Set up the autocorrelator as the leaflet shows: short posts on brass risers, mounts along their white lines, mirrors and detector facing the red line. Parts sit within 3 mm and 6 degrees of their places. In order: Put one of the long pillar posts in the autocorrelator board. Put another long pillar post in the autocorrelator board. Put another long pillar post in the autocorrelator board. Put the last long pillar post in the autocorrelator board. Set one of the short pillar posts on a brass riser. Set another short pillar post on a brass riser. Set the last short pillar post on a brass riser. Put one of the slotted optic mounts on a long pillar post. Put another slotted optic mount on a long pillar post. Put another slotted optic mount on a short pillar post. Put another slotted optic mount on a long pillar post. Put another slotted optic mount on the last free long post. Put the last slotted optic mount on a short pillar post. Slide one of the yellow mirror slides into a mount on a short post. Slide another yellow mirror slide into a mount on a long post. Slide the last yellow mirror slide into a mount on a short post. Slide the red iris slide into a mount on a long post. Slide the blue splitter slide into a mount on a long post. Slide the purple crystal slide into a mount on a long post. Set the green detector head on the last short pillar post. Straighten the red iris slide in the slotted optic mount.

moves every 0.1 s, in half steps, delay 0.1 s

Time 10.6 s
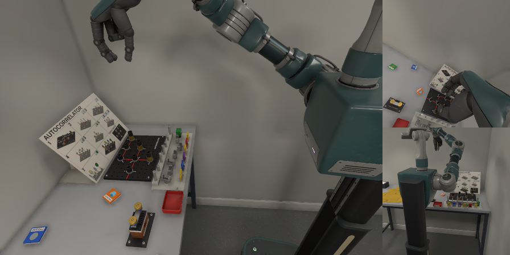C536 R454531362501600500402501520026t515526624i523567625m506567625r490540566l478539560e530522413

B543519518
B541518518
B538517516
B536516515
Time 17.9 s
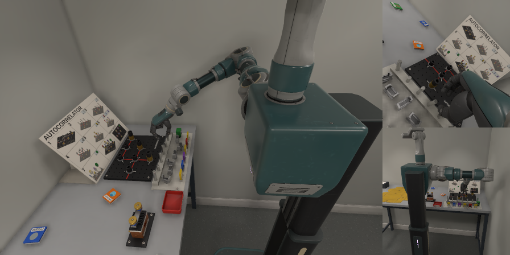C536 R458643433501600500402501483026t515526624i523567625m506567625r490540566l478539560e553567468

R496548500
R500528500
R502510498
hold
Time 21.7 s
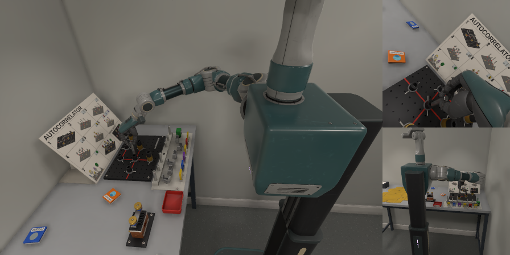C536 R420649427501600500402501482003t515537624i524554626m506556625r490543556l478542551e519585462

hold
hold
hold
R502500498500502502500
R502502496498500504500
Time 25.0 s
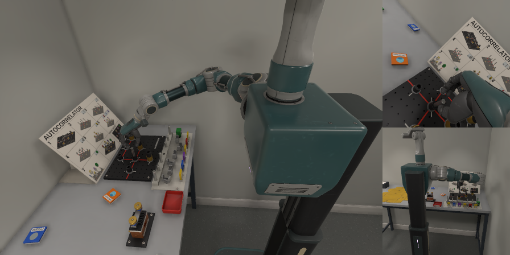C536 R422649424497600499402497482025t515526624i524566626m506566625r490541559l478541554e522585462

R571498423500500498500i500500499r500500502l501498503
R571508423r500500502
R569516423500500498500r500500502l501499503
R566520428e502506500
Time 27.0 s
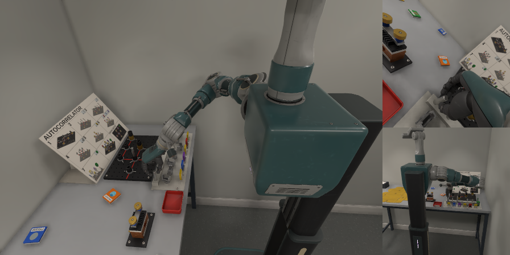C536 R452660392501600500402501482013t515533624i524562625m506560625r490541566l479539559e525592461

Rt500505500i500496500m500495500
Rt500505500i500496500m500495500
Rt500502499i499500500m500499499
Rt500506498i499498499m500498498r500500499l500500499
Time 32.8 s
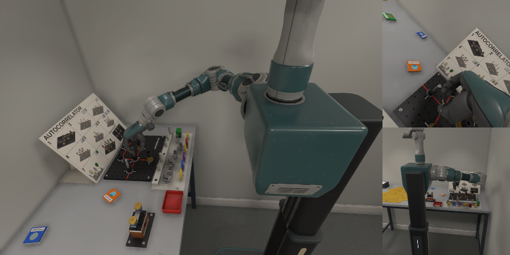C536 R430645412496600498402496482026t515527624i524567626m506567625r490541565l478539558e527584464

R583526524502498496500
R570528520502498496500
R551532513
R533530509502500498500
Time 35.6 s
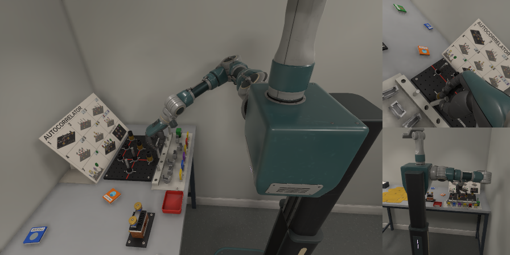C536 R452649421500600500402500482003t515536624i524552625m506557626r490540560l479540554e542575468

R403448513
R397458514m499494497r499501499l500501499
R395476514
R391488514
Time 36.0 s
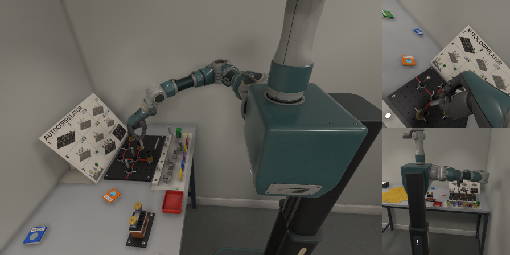C536 R434636424500600500402500482003t516536624i524552625m507557625r490541557l479540552e528579465

R393508516r500501499l500501499
R401524513
R423544511
R446558507e451524466
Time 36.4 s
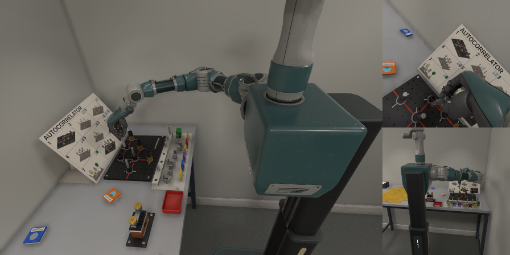C536 R408636428501600500402501481003t516536624i524552625m506556625r490542556l478542551e510585458

R472562505
R490550503t500509497i499497499r500501500
R502530500
R504510498
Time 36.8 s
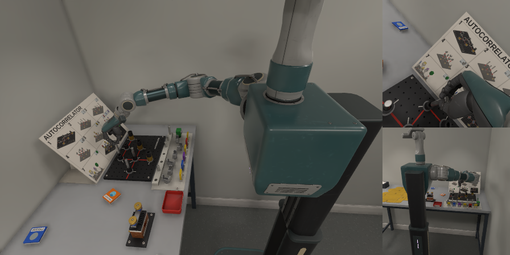C536 R400648429500600500402500481003t516536624i524552625m506556625r490542556l478542551e504589453

hold
hold
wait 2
R502502496502500504500
R503504494505500510500
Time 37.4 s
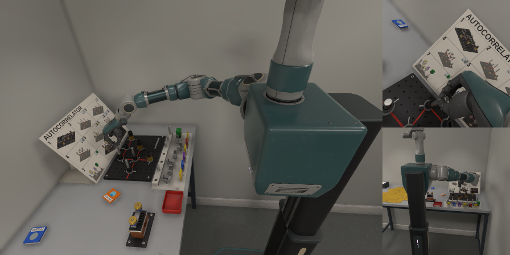C536 R400650429500600500402500482003t516537624i524552625m506557625r490543556l478542551e504590452

R503508494
R504508496
R502510498t499509497i499498499
R502510498
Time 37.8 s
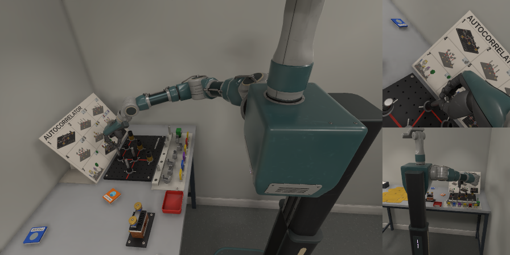C536 R400651428496600502402496482003t516537624i524552625m506557625r490543556l478542551e505591453

R502508496
R502508496
R502510498
R504510498
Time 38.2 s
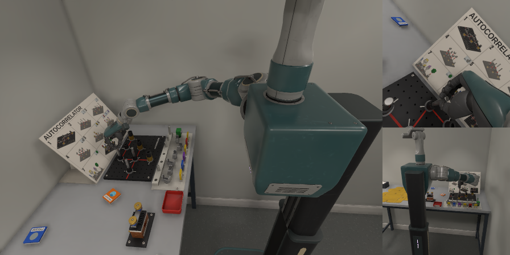C536 R400654428496600502402496482003t515537624i523552625m506557625r490543556l478542551e505592452

R504510498
R502510498
R502510498
R502508498
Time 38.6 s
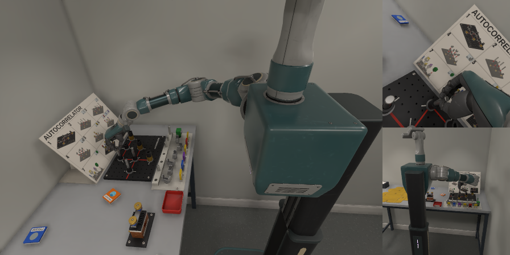C536 R400656428496600502402496481003t515537624i523552625m506557625r490543556l478542551e504593452

hold
hold
R502502498t499507498i500498500
R502502498500502500500t500502499i500499500m500498499
Rt500499500i500501500m500501500
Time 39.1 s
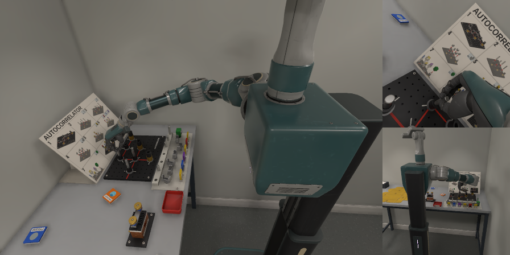C536 R400657428496600502402496482003t515536624i524552625m506557625r490543556l478542551e504593452

Rt500499500i500502500m500502500
Rt500499500i500503500m500502500
R504494498t500501500i500500499m500499500
R504470498t500497500i500503500m500503500
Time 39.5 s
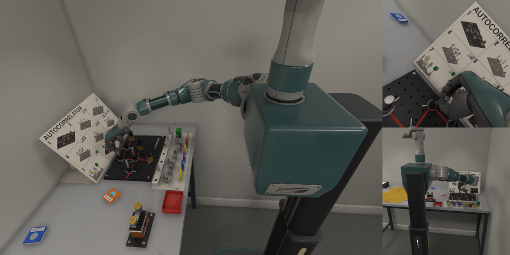C536 R400658428496600502402496482007t515534624i524554625m506558625r490543556l478542551e504594452

R506442499500498500500t500491500i500512500m500509500r500499502l500499503
R519420512t500490500i500512501r500498506
R539418527t500495500r500499505l501498506
R561432547500500498500l500499503e558458541
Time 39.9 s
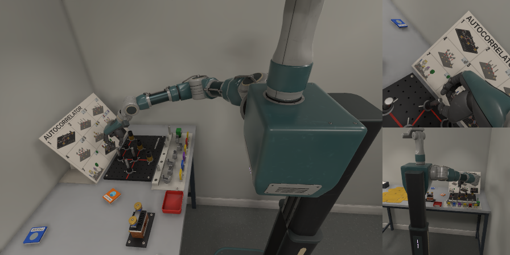C536 R400650429496600502402496482019t515529624i524561625m506564625r490542558l478541552e506590454

R578454561i500501500r500500502l500500503
R587476568i500501500r500500502l500500502
R591492570498500498500r500500502
R591504570r500500502l501500501
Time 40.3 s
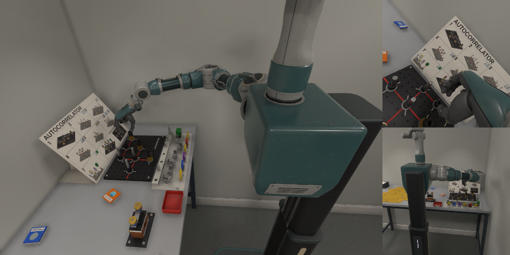C536 R413638440497600502402497482026t515526624i524567625m506568625r490541562l478540557e522582463

R591514570500500496500l501500501
R589522570r500500501
R587526568r500499501l500499501
R587530568500500498500
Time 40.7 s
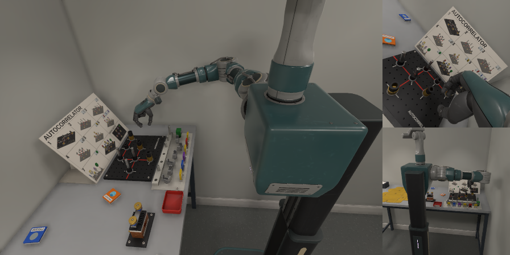C536 R435640457498600501402499482026t515526624i524567625m506568625r490541565l479540559e539575467

R585534566r500499501
R576536559500500498500
R565536550
R548534536500500498500
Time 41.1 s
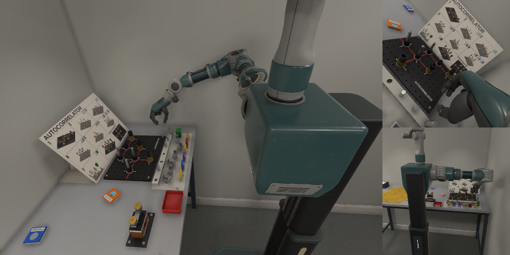C536 R450646470499600501402499482026t515526624i524567625m506568625r490540566l478539559e551568468

R534530525
R519518510500500498500
hold
hold
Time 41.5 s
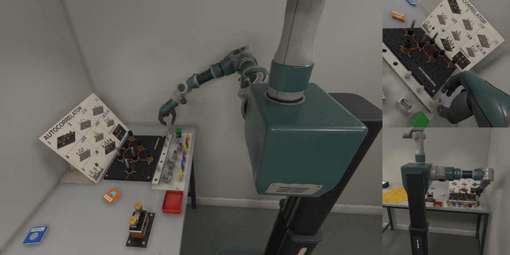C536 R459654477500600500402500482026t515526624i524567625m506568625r490540566l478539559e554567468

R500498496
R500500496
R502514496
R504528496t500502500i500497500m500497500
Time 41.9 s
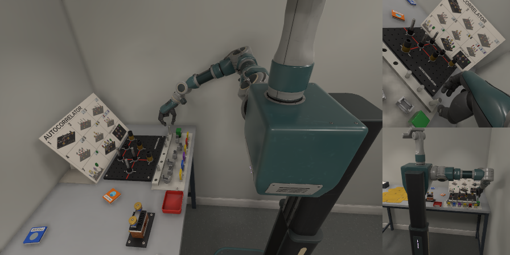C536 R459654477500600500402501482026t515526624i524567625m506568625r490540566l478539559e553567468

R504530496t500504500i500495500m500495500
R502524496i500495500m500495500
R502514496t500503500i500495500m500495500
Rt500503500i500495500m500495500
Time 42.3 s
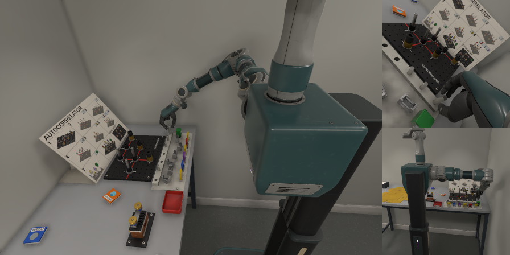C536 R459660477501600500402501482018t515529624i524562625m506563625r490540566l478539559e552569468

Rt500503500i500495500m500495500
Rt500503500i500495500m500495500
Rt500504500i500494500m500495500
Ri500494500m500495500
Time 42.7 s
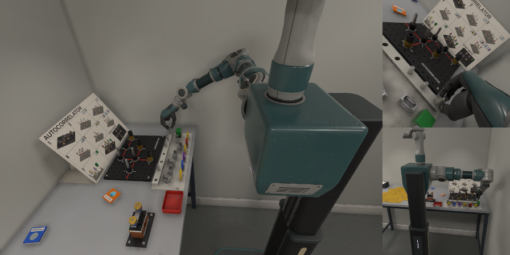C536 R460660477501600500402501482008t516533624i524556626m506556626r490540566l478539559e551569468

Rt499500500i500497499m500499499
Rt500505498i499498498m500498498r500500499
Rt501510497i498497498m500497498r500500497l501501498
R502494498t502512497m500495498
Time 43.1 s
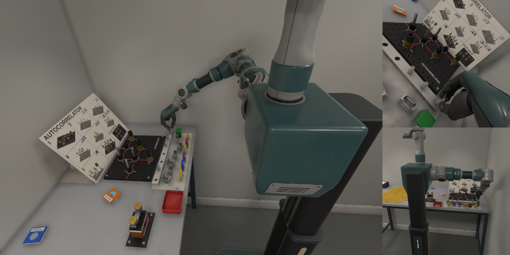C536 R460660477501600500402501482005t515534624i524554625m506555625r490540565l479539559e551569468

R500474496t501510497i499495498r500500497l501501497
R495452494i499494498r500500497
R472444483r500500497l500500498
R443448469r500500497l500500498
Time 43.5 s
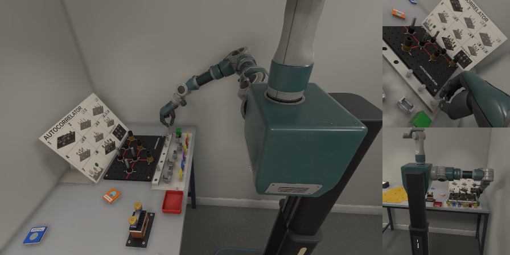C536 R459656477501600500402501482003t516536624i524554625m506554625r490540562l479540556e553568468

R418460457m500494497r500500497l500500498
R407470454
R405478453r500501498l500501498e427538495
R405482453e423534489
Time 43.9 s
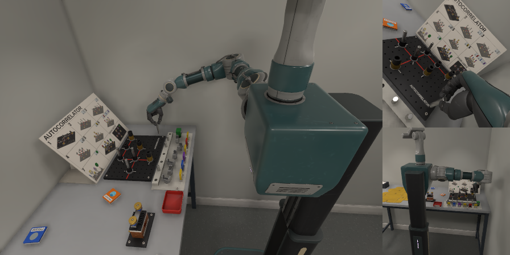C536 R441647469501600500402501482003t516536624i524553625m506555625r490540559l479540554e545573468

R405484451
R407492450r499501499l500501498
R407494452
R409496454
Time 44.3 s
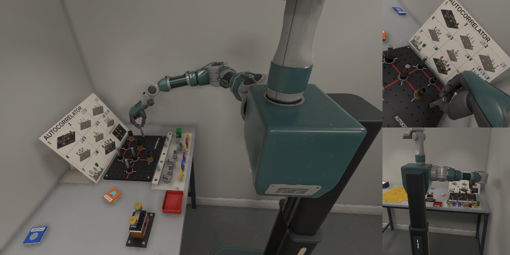C536 R423645460501600501402501482003t516536624i524553625m506554625r490541557l478541552e527580465

R420502457r500502499
R432508464
R453516474
R472522483
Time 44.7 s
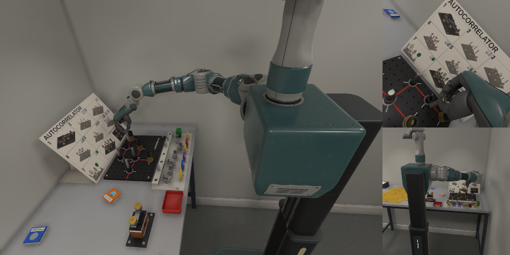C536 R404646452501600501402501482003t516536624i524553625m506555625r490543556l478542551e510585458

R491518491
R500506496
hold
hold
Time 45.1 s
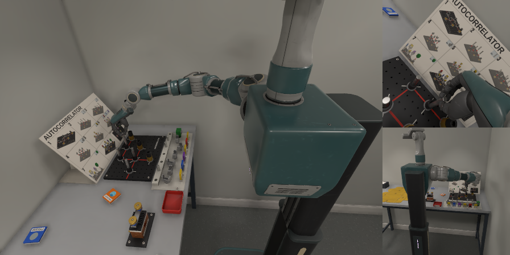C536 R402649450501600501402501482003t516536624i524553625m506554625r490543556l478542551e506588455

R502494498
R502492496
R502492496501500508500
R502496498501500512500
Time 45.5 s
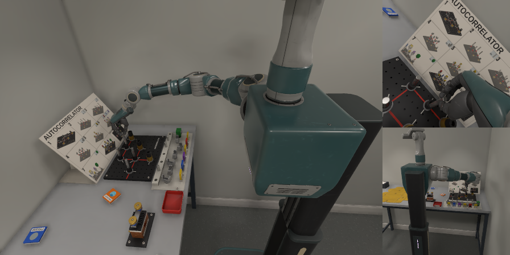C536 R401649450500600501402500482003t516536624i524553625m506554625r490543556l478542551e506587455

R504498498501500510500
hold
R502498496
hold
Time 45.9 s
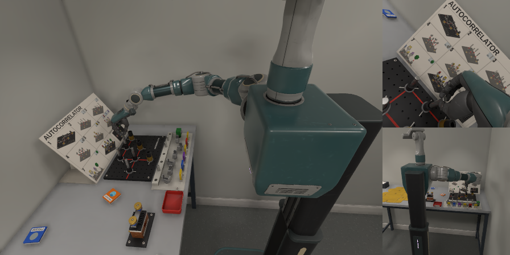C536 R401649450495600501402495482003t516535624i524553625m506554625r490543556l478542551e509588456

hold
hold
R504496498
hold
R504496496
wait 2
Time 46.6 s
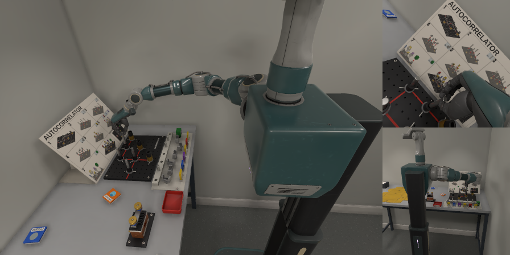C536 R401649450495600501402495482003t516535624i524553625m506554625r490543556l478542551e509588456

hold
R502498498498500500500
R502500498t500509497i499496499
R502504498
R502506496
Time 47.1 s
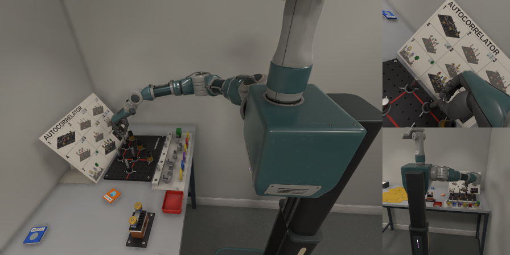C536 R401649450495600500402495482003t516536624i524553625m506554625r490543556l478542551e509588456

R502508496
R504510498
R504514498
R504498498
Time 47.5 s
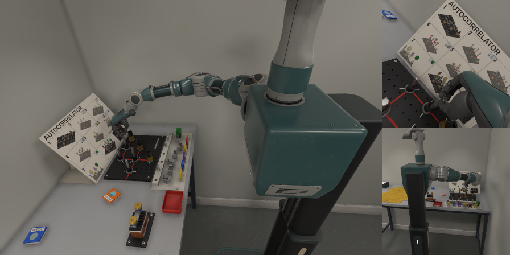C536 R401650450494600500402494482003t516536623i524553626m506554625r490543556l478542551e508589456

hold
hold
hold
hold
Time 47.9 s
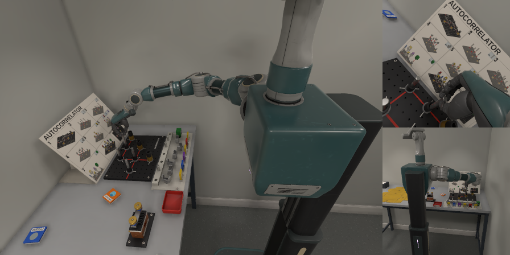C536 R401650450495600500402495482003t516536623i524554626m507554625r490543556l478542551e509589456

hold
R502492498
R502488498
R504490498494500505500
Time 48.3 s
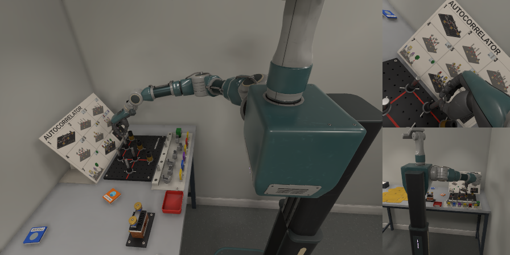C536 R401649450495600500402495482003t516536624i524554626m507554625r490543556l478542551e509588456

R506496499491500507500
R506498501493500507500
hold
hold
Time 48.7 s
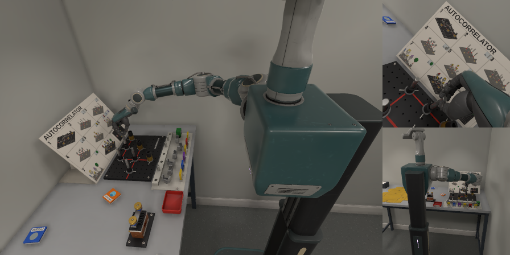C536 R402649450491599495402490482003t516536624i524554626m507554625r490543556l478542551e511589457

R501498494
hold
hold
R504500498
R504502498
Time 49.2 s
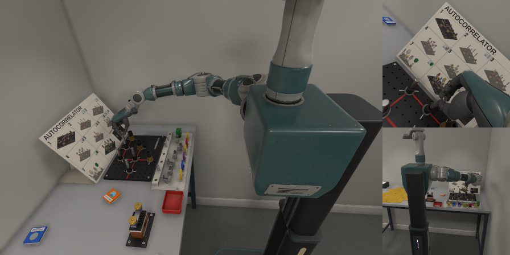C536 R401649450491599495402490482003t516536624i524554626m507554625r490543556l478542551e511589457

R502504498
R502506496
R502508496
R504510498
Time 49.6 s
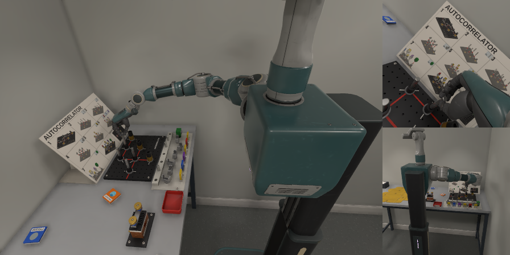C536 R401650450491599495402490482003t516536624i524554626m507554625r490543556l478542551e510590457

R504510498
R504510498
R502508498
R502508498
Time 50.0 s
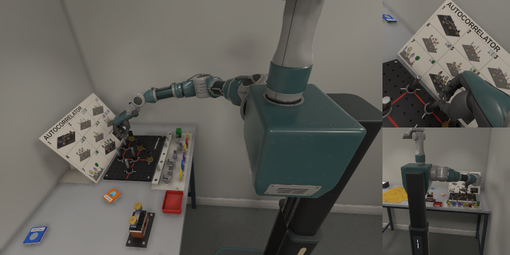C536 R402652450491599495402490482003t516536624i524554626m507554625r490543556l478542551e510591456

R502508496
R502510496
R502510498
R504510498
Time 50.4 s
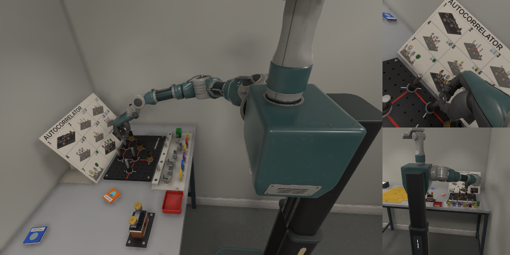C536 R401655450491599495402490482003t516536623i524554626m507554625r490543556l478542551e510592456

R504506496
hold
hold
R502502498
